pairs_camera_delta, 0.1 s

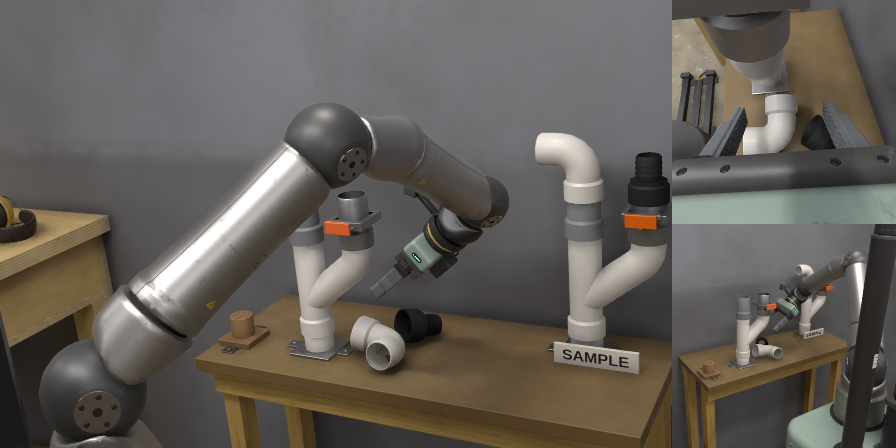R 92 88 1450, -55 54 63, 53 -36 77, 80. Base. Camera 1431, -11 -95 -30

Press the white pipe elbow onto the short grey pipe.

position x=-11 y=+36 z=+16 rotation rx=-2.4 ry=+3.1 rz=-4.7 | base forward=+0 left=+0 turn_left=+0.0
